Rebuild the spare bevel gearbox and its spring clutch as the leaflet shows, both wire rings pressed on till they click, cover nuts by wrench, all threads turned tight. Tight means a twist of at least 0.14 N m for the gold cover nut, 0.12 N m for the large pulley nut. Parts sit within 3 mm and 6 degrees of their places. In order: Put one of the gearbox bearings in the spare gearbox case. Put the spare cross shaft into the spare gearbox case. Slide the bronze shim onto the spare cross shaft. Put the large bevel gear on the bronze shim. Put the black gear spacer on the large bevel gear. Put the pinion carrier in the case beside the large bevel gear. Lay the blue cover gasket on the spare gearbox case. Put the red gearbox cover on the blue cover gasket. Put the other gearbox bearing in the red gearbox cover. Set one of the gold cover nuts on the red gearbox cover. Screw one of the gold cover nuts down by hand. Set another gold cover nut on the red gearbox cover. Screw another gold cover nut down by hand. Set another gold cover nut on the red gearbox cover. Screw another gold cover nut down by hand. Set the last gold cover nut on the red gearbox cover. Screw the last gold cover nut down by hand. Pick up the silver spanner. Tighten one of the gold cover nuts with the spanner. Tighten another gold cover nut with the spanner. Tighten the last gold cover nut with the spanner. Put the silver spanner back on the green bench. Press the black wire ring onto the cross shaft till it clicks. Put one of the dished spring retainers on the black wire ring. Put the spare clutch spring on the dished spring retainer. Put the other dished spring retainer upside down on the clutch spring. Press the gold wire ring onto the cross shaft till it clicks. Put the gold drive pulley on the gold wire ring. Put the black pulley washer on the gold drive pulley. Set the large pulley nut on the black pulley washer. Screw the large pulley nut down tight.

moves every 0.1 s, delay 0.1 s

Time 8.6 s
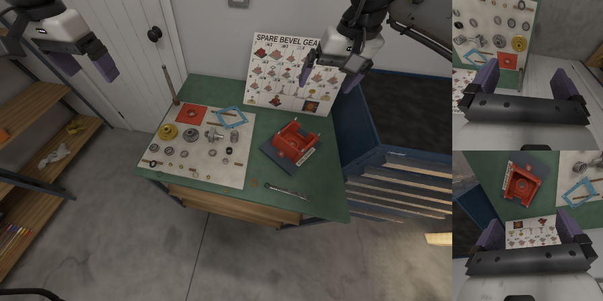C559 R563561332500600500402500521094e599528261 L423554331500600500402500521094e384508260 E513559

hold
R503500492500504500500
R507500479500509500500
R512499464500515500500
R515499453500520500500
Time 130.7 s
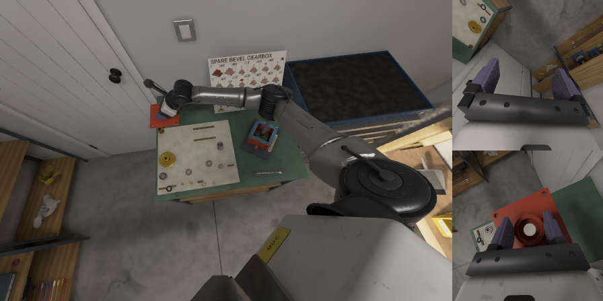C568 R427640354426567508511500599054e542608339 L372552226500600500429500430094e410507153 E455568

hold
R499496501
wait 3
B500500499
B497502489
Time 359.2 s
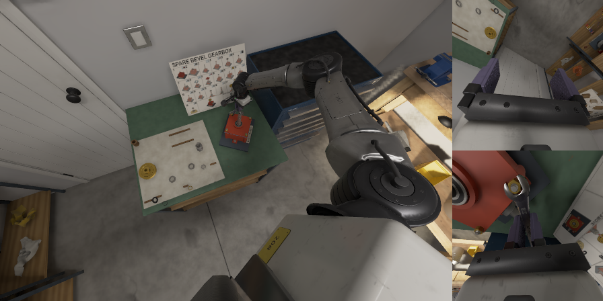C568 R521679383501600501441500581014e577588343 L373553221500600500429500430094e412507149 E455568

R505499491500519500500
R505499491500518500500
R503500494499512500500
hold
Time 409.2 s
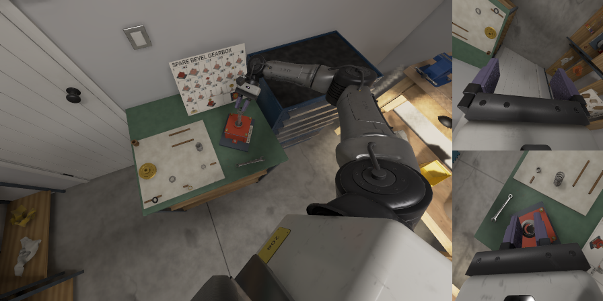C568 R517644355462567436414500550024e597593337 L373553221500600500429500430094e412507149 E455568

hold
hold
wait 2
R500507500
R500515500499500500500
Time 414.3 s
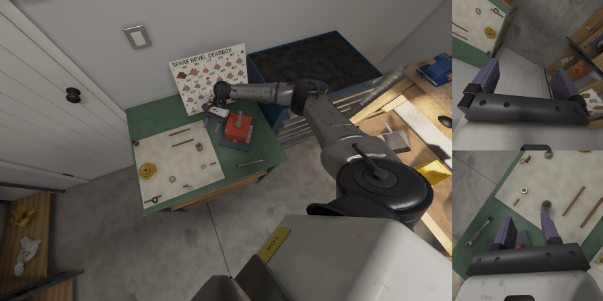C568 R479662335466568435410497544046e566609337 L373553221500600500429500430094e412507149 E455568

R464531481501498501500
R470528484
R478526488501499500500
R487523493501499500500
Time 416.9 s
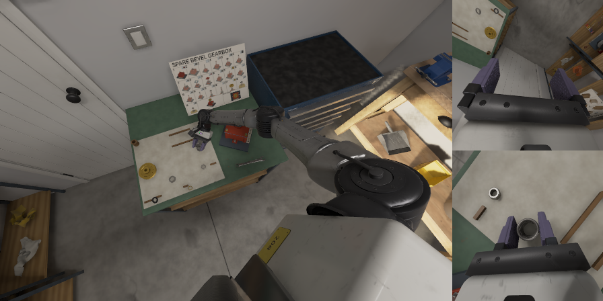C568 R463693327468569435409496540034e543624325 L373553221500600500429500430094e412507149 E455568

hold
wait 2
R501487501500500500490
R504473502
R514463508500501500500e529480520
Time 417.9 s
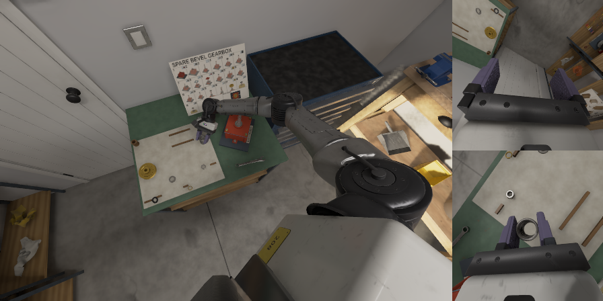C568 R473673333466569435410496543034e563612336 L373553221500600500429500430094e412507149 E455568

R534460518498502499500
R536462518
R536463519499502500500
R537465520499502500500
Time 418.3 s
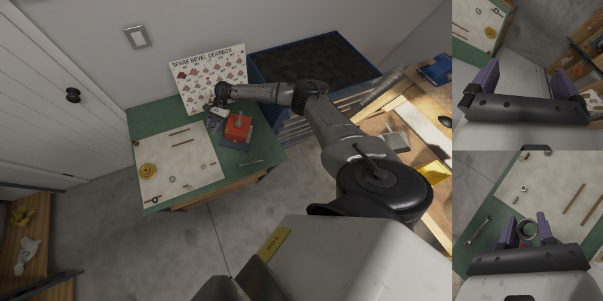C568 R488656340465568435411498545034e578602339 L373553221500600500429500430094e412507149 E455568

R539466520498502499500
R541469521499502499500
R541472522499502499500
R539477520499502499500
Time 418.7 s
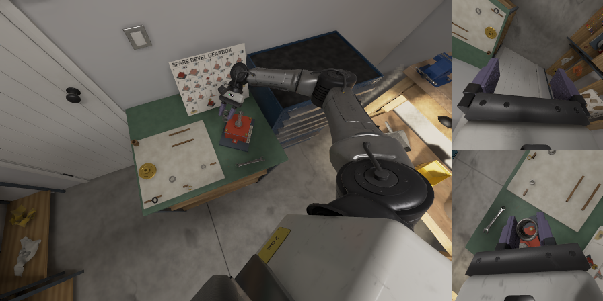C568 R504643349463568436413499549034e592594338 L373553221500600500429500430094e412507149 E455568

R533483517499502500500
R522498511499501500500
R511511505
R502511501
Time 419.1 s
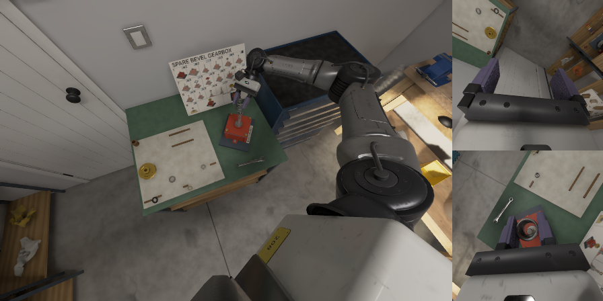C568 R517638355462567436414500550034e598591337 L373553221500600500429500430094e412507149 E455568

R500505500
hold
hold
hold
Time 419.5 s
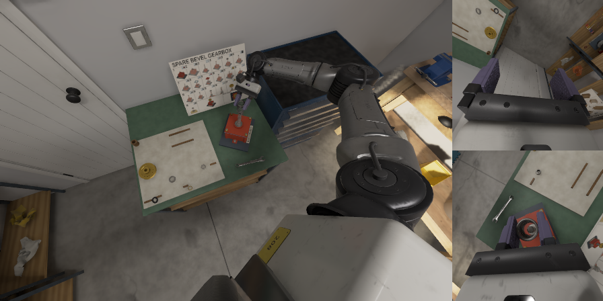C568 R517640355463567436414500550034e598591337 L373553221500600500429500430094e412507149 E455568

hold
hold
R501509501
R501518501501500499500e496503501
R500527500
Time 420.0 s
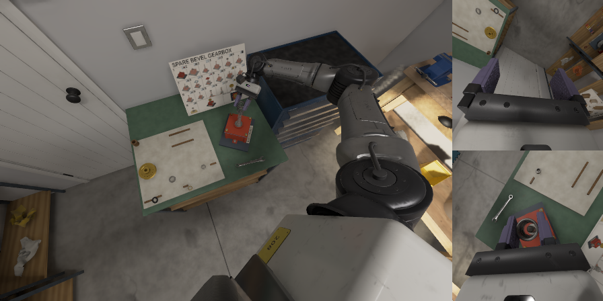C568 R517644355463567436414501550034e597592337 L373553221500600500429500430094e412507149 E455568

R499530501
R500534500
R501533500
R501530500
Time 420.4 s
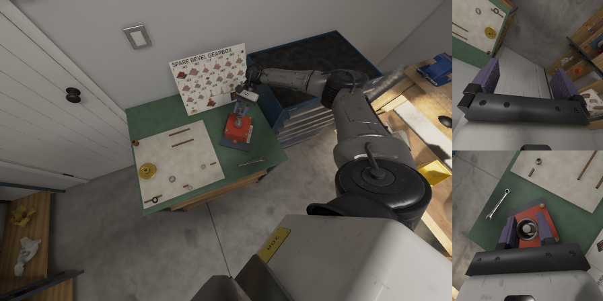C568 R517657355463568436414501550034e594597337 L373553221500600500429500430094e412507149 E455568

R500526500
R500519500
R500512500
R500506500
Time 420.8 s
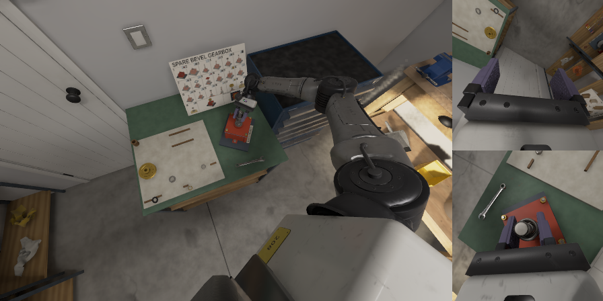C568 R517666355463568436414500550034e591601336 L373553221500600500429500430094e412507149 E455568

hold
hold
R501501500
R501501501
R500501501
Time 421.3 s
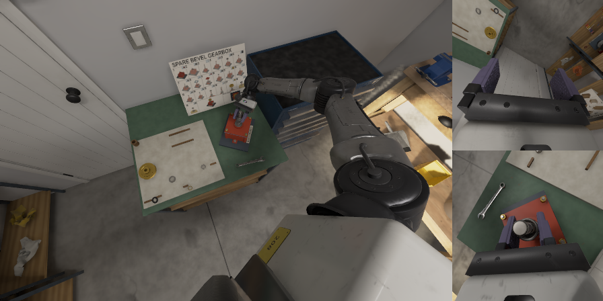C568 R517666355463567436414500550034e591602336 L373553221500600500429500430094e412507149 E455568

R499501501
hold
R499501500
R499501499
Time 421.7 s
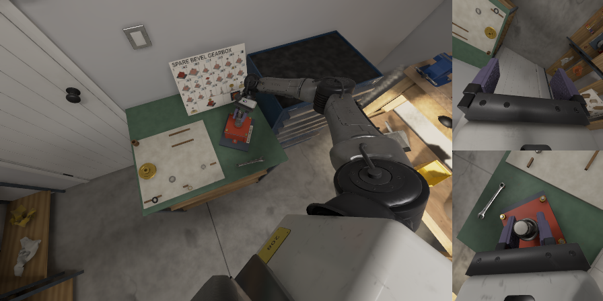C568 R517666355463567436414501550034e590602336 L373553221500600500429500430094e412507149 E455568

R499501498
R499501498
R500501498
R501501498
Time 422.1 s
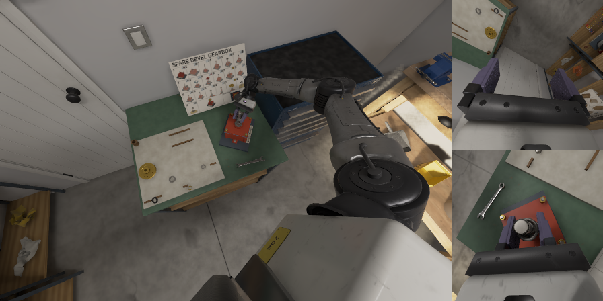C568 R517666355463568436414500550034e591602336 L373553221500600500429500430094e412507149 E455568

R502501498
R502501499
hold
R501501501
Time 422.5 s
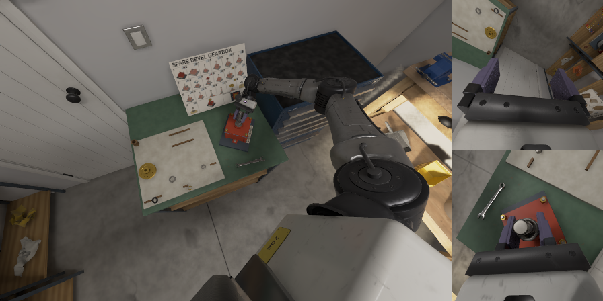C568 R517666355463568436414500550034e591602336 L373553221500600500429500430094e412507149 E455568

R501501501
hold
R499501500
hold
hold
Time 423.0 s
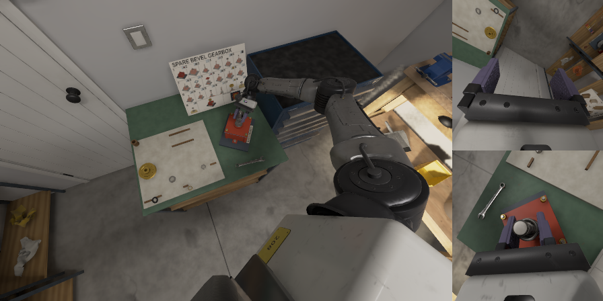C568 R517666355463567436414501550034e591602336 L373553221500600500429500430094e412507149 E455568

hold
R499501500
R498501500
R499501500
R501501499
R503501499
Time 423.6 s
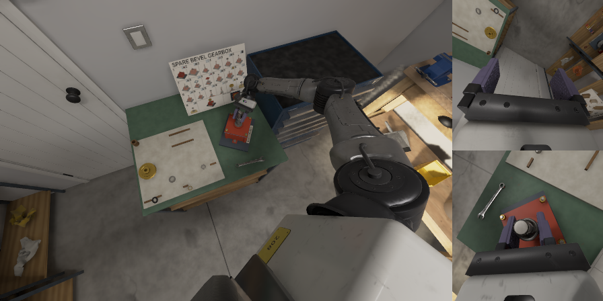C568 R517666355463568436414501550034e591602336 L373553221500600500429500430094e412507149 E455568

R503501499
hold
R501501500
R500501501
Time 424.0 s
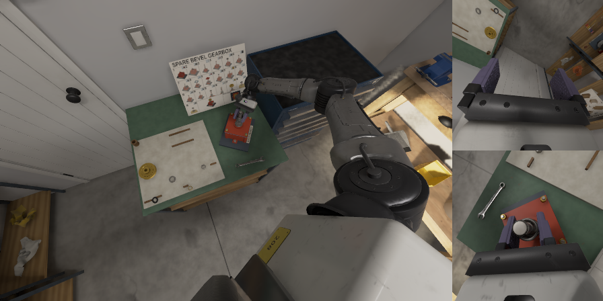C568 R517666355463568436414500550034e591602336 L373553221500600500429500430094e412507149 E455568

R499501501
R498501501
R498501500
R498501499
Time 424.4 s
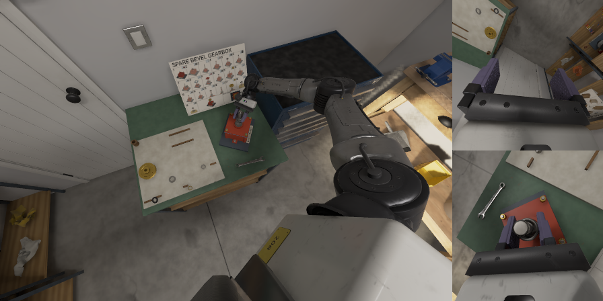C568 R517666355463568436414501550034e590602336 L373553221500600500429500430094e412507149 E455568

R499501498
R500501498
R502501498
R502501498
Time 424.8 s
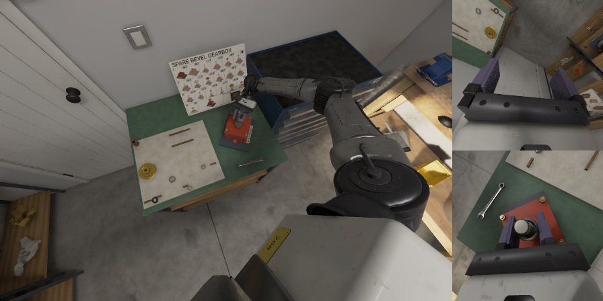C568 R517666355463568436414500550034e591602336 L373553221500600500429500430094e412507149 E455568

R502501499
R501501500
R500501500
R499501500
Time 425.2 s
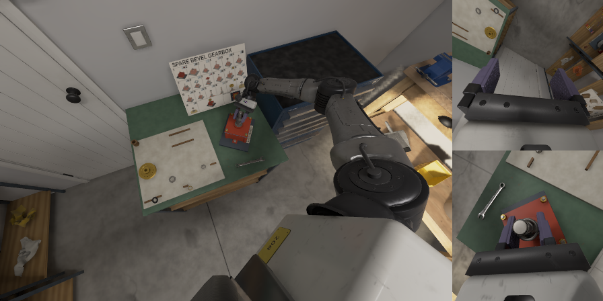C568 R517666355463568436414500550034e591602336 L373553221500600500429500430094e412507149 E455568

hold
hold
R501501501
R501501502
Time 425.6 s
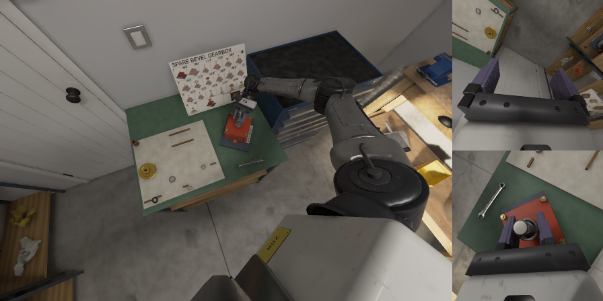C568 R517666355463568436414501550034e591602336 L373553221500600500429500430094e412507149 E455568

R500501502
R499501501
R498501500
R497501499
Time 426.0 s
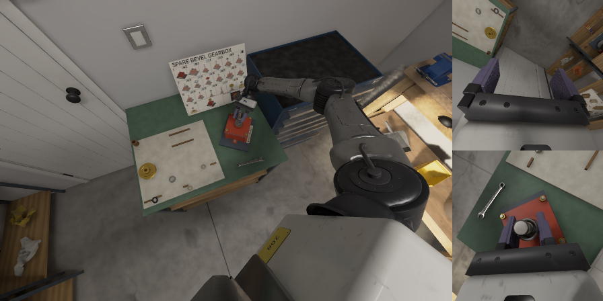C568 R517666356463567436414501550034e590602336 L373553221500600500429500430094e412507149 E455568

R498501498
R499501498
R500501497
R501501496
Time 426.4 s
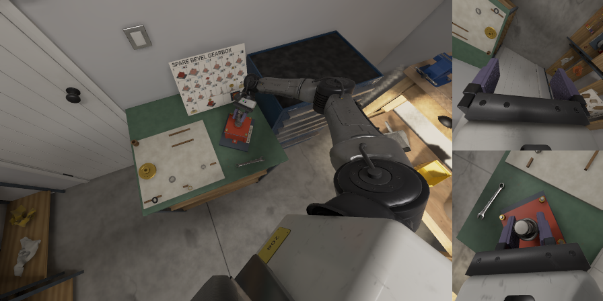C568 R516666355463568436414501550034e590602336 L373553221500600500429500430094e412507149 E455568

R502501497
hold
R502500501
R503500502
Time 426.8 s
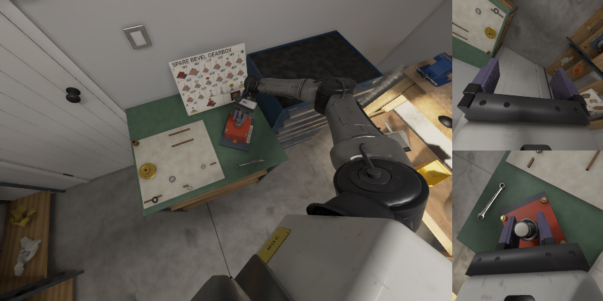C568 R517666354463568436414500550034e591602336 L373553221500600500429500430094e412507149 E455568

hold
R501499502
R500499502
R499500503
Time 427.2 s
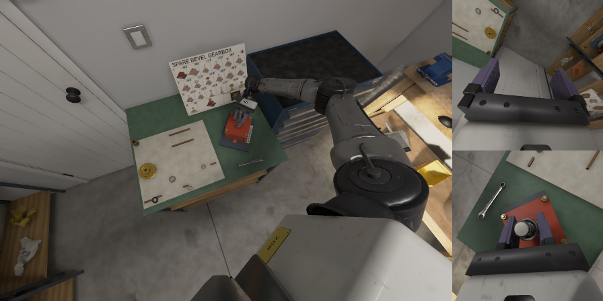C568 R518666355463568436414500550034e591602336 L373553221500600500429500430094e412507149 E455568

R498500501
R498500499
hold
hold
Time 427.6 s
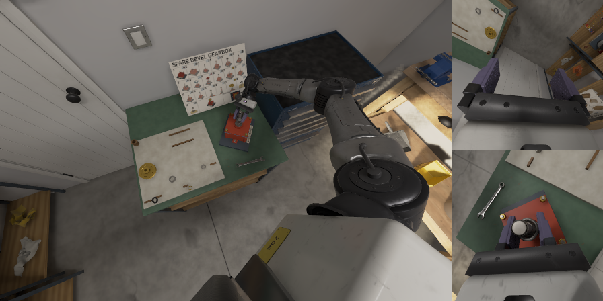C568 R517666355463568436414500550034e591602336 L373553221500600500429500430094e412507149 E455568

hold
R500501500
hold
R500501500
hold
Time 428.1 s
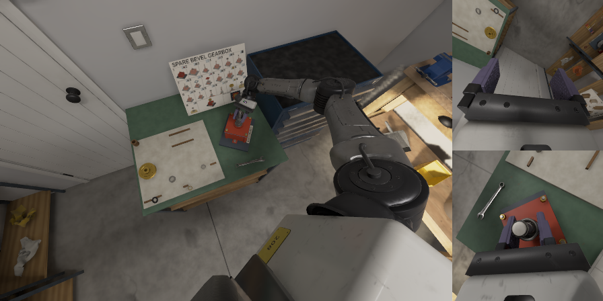C568 R517667355463568436414500550034e591602336 L373553221500600500429500430094e412507149 E455568

hold
hold
R500500500500500500510
hold
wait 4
